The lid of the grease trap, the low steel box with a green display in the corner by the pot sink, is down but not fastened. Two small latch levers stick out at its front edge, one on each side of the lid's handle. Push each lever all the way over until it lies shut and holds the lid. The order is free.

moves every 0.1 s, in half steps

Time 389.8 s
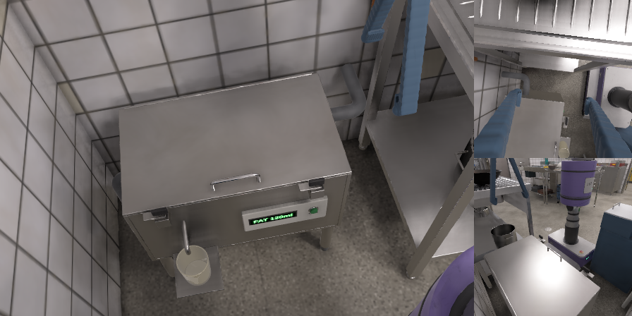C558 R561707430500600501517501401190e563508376

R500498500500500500481
R492508489500494500500
R482522472500486500468
R467536456500478500500
R458546446500472500477
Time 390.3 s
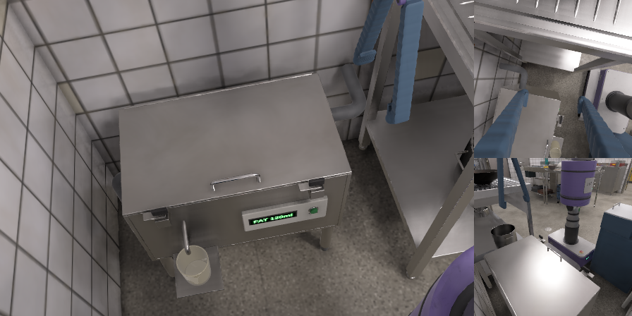C558 R555713423500600501529501404146e560509377

R455554438500470500500
R452556436500468502477
R452554436500468502500
R454554436498468502477
R454554436498468500500
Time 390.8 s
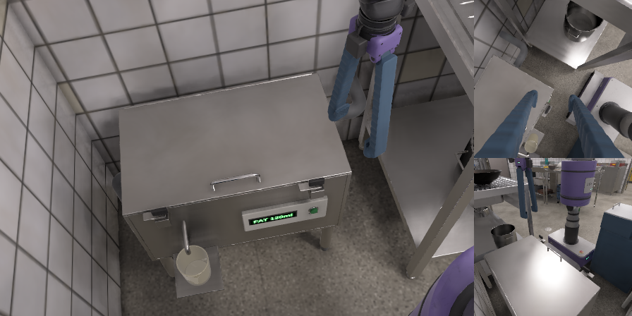C558 R542729406500600501556500417093e548517382

R455554438498468500477
R455554438500468502500
R457554438500468502500
R456554436500470500481
R454556434500468500500
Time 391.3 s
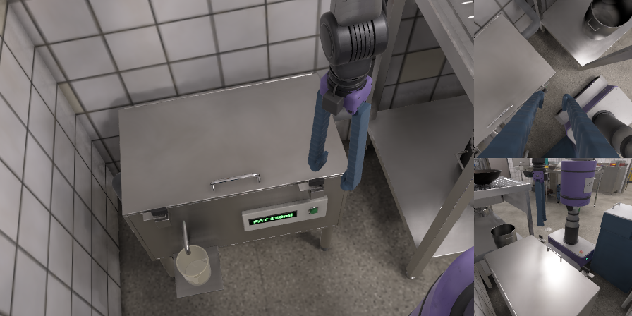C558 R530745389501600501578500438054e531529387

R459550441498470502500
R467538454498478502500
R480522471498486502500
R490508489
R500500498
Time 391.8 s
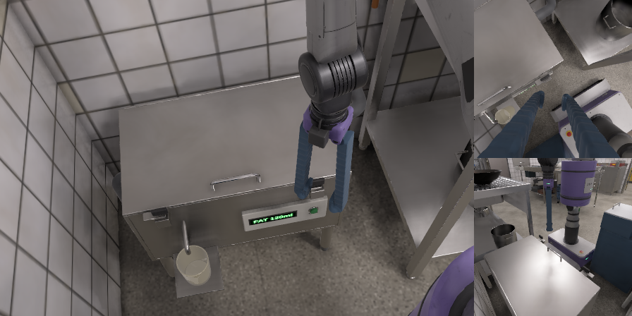C558 R523752381501600500587500451054e518539389

hold
hold
hold
hold
R500496502
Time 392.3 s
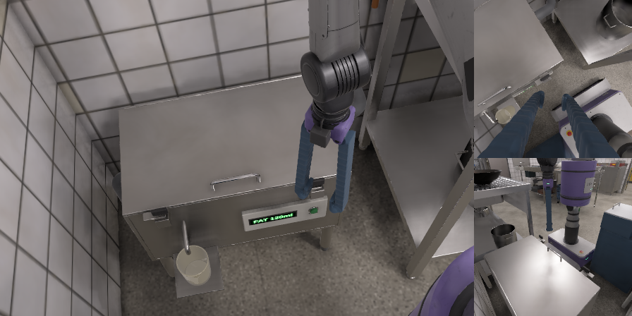C558 R523753381500600500587500450054e519539389

hold
hold
hold
R509524507500484500500
R518550516500470500500
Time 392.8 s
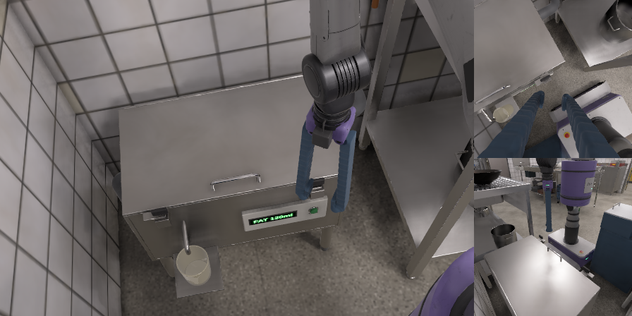C558 R524756382500600500591500458054e519541390

R521560519500466500500
R519552519502468502500
R510536527502480502500
R499518536
R495504537
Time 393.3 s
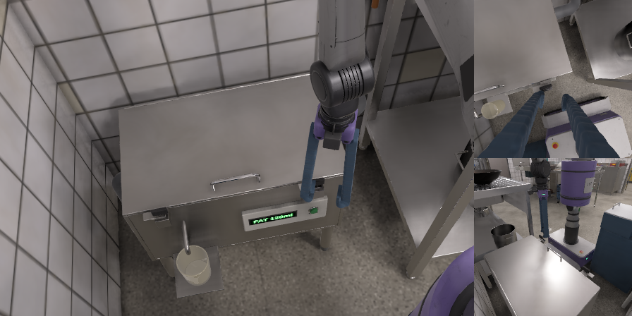C558 R527767389500600499597500475054e524554398

R493498535
R495498535502500500500
R499498533
R506498525
R509498521
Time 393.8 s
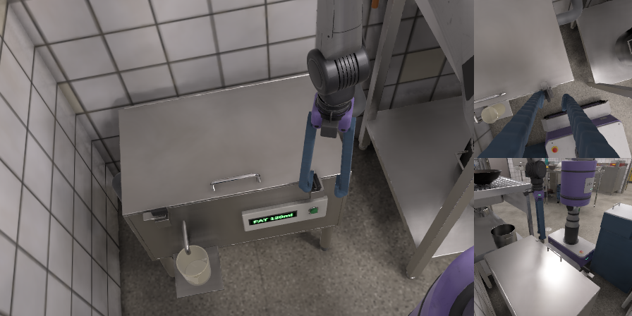C558 R527767396500600500597500476055e526553399

R510496513
R508496511
R497488507
R486476500
R480452485
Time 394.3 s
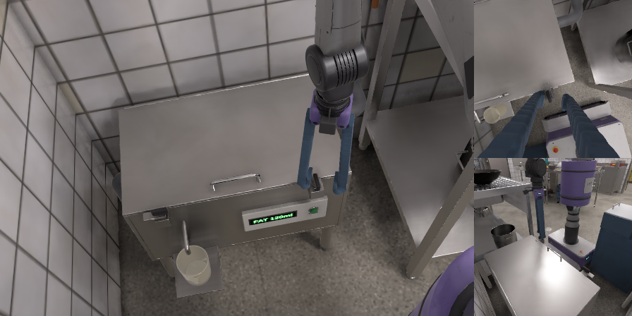C558 R526764396500600500597500476054e525551398

R472440474
R445458472
R417488470
R400502468
R401500470
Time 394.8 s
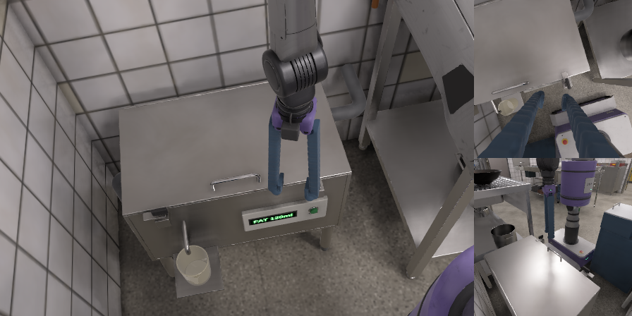C558 R505757388500600501597500475054e508543386

R403500470
R405502469
R405502471
R407502471
R409502469
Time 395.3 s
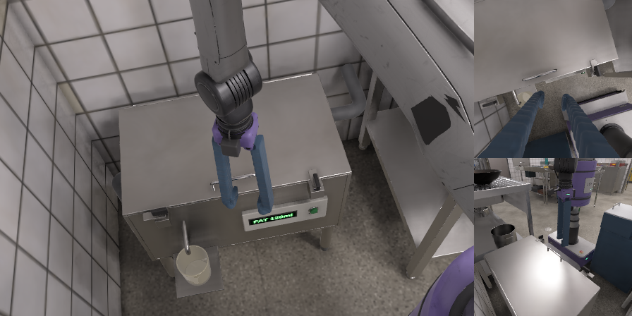C558 R478758381500600500597500475054e487544372

R407502469
R403502470
R400500468500500502500
R400498468
R400500468
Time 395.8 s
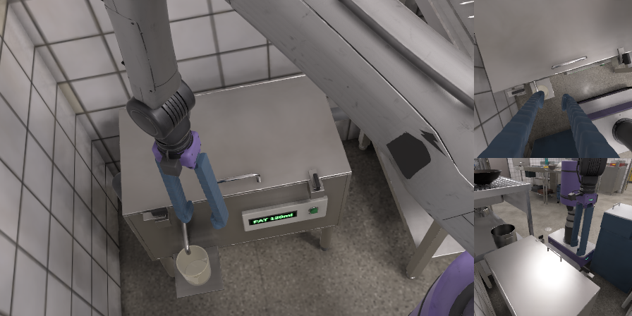C558 R451758373501600500597499475054e470547357

R402502468
R405500469
R420498475
R441498482
R470498490
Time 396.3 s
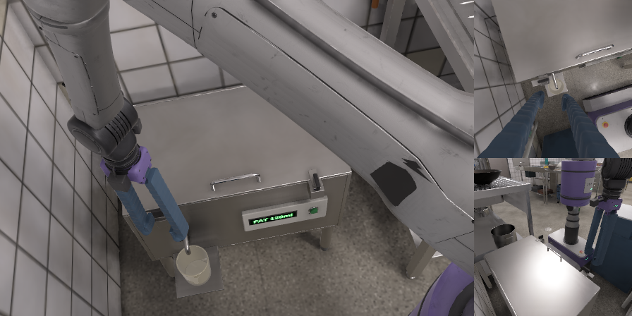C558 R429759366501600500597499476054e459552346

hold
hold
hold
R499522506
R496544515
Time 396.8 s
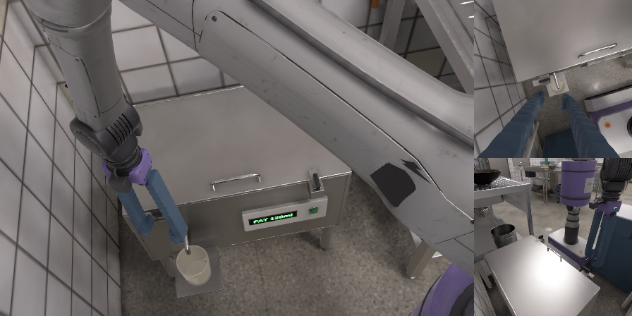C558 R429763367500600500597500475054e459553346

R494538527
R497516535
R495502537
R495500535
R497498533
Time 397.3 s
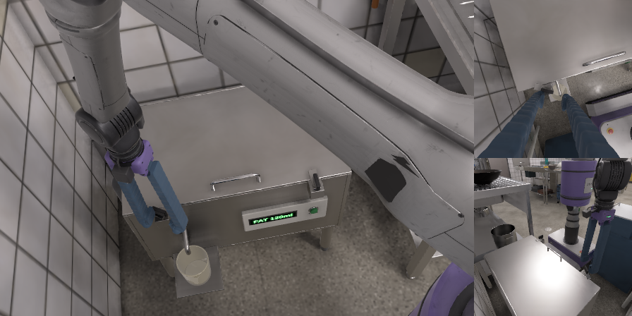C558 R427767376500600499597500476054e459560352

R500498530502502500500
R505498523
R511498517
R512498510
R511496504
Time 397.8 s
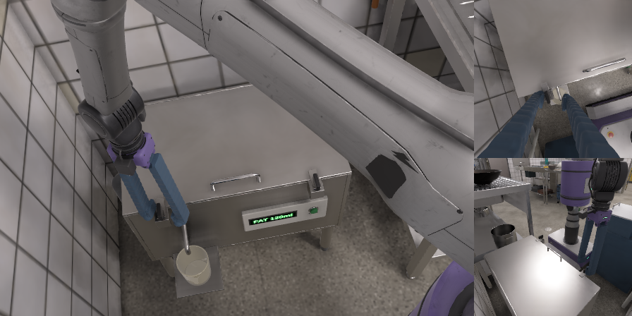C558 R428767380500600500597500476055e461561355

R500488500
R491476495
R492452487
R505434479500502500523
R527430476
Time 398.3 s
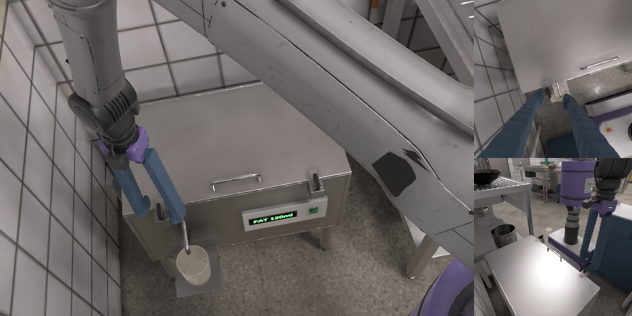C558 R428756377500600501597501475070e462553351

R546438471500500500540
R552442470
R551444472498500498500
R543452478
R532466483
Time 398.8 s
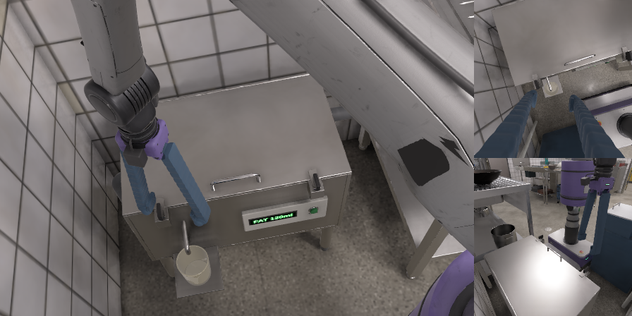C558 R440742370498600501597502475099e470535347

R517480489
hold
hold
hold
hold
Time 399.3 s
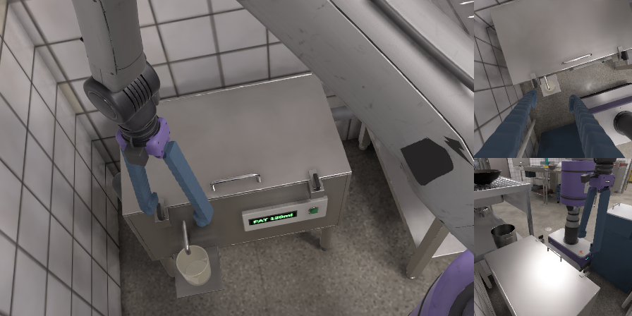C558 R441741369500600500597500475099e471533346

hold
hold
hold
hold
hold
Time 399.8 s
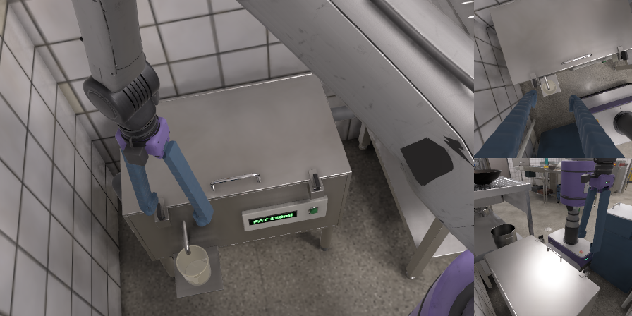C558 R441741369500600500597500475099e471533346

hold
hold
hold
hold
hold
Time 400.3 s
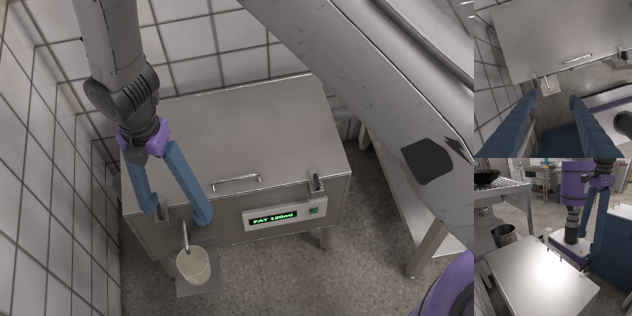C558 R441741369500600500597500475099e471533346

done
